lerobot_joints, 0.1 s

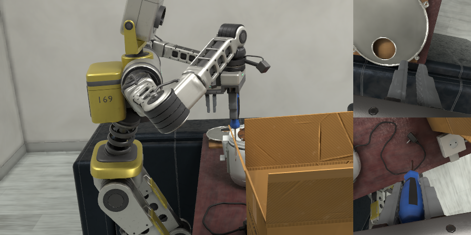R joints 117 80 -84 123 -66 114 -112, 298 -329 363, 0 0 -100, -33 -94 0, 24. L joints 108 93 -123 118 82 -77 -75, 316 412 125, 0 0 -100, -98 19 0, 14. Torso joints 397. Base. Camera 97 -1621 817, 3 94 -33, 100 -6 -7
{"right_j1.pos": 117.4, "right_j2.pos": 79.7, "right_j3.pos": -83.9, "right_j4.pos": 122.9, "right_j5.pos": -66.3, "right_j6.pos": 114.4, "right_j7.pos": -112.2, "right_grip.pos": 22, "left_j1.pos": 108.5, "left_j2.pos": 92.5, "left_j3.pos": -123.5, "left_j4.pos": 117.9, "left_j5.pos": 82.4, "left_j6.pos": -77.2, "left_j7.pos": -74.6, "left_grip.pos": 13, "t1.pos": 396.5, "forward.pos": 0.0, "left.pos": 0.0, "turn_left.pos": 0.0}

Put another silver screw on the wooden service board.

{"right_j1.pos": 117.4, "right_j2.pos": 79.7, "right_j3.pos": -83.9, "right_j4.pos": 122.9, "right_j5.pos": -66.3, "right_j6.pos": 114.4, "right_j7.pos": -112.2, "right_grip.pos": 0, "left_j1.pos": 111.2, "left_j2.pos": 88.6, "left_j3.pos": -118.1, "left_j4.pos": 120.3, "left_j5.pos": 87.2, "left_j6.pos": -83.8, "left_j7.pos": -75.8, "left_grip.pos": 13, "t1.pos": 396.5, "forward.pos": 0.0, "left.pos": 0.0, "turn_left.pos": 0.0}
